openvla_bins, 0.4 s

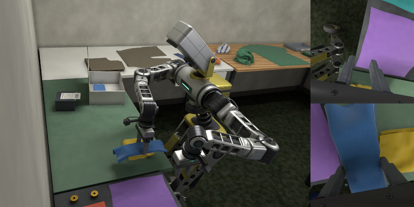R -63 198 1204, -16 86 48, -37 -50 78, 71. L 105 271 1020, -18 76 63, -92 10 -38, 31. Base. Camera 895, 11 -86 -50

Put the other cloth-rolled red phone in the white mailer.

126 123 132 128 131 130 154 128 128 128 128 128 128 71 128 128 128
